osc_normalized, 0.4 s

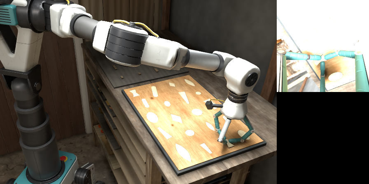R -40 -836 -2, -3 1 -100, 94 -34 -4, 12, tips 0 -12 166, 11 6 167, -12 6 167. Base. Camera -826 -747 716, 80 23 -56, 28 -96 0

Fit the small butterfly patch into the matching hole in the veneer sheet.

[0.000, 0.000, 0.000, 0.000, 0.000, 0.000, 0.90, 0.000, -0.019, 0.015, 0.012, 0.005, 0.011, -0.013, 0.018, 0.015, 0.000, 0.000, 0.000]
